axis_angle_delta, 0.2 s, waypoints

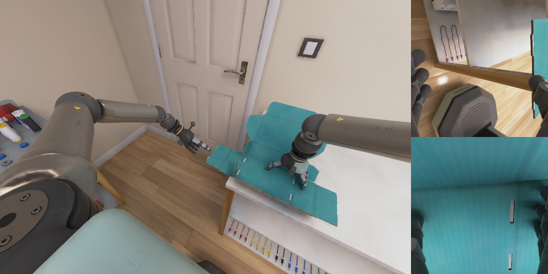R 615 -81 819, 13 -3 -99, -2 -100 2, 126, tips 0 -76 145, 23 74 147, 0 74 147, -23 74 147. L 596 336 777, 22 -68 -70, -23 -74 64, 116, tips 0 67 145, 23 -66 146, 0 -66 146, -23 -66 147. Base. Head 29 43. Camera 125 43 1394, 63 36 -69, 49 -87 0

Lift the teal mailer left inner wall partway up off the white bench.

right position: -0.2 -0.1 -1.0; rotation: -0.90 0.10 0.43 0.8; gripper: 11.7; thumb: 0.0 0.7 0.3; index: 0.0 0.0 0.0; middle: 0.0 0.0 0.0; ring: 0.0 -1.2 0.5
left position: 0.2 -0.2 -4.0; rotation: 0.57 -0.57 0.59 0.2; gripper: 11.6; thumb: 0.0 0.0 -0.1; index: 0.0 0.1 0.0; middle: 0.0 0.0 0.0; ring: 0.0 0.1 0.0
base: 0.0 0.0 0.0
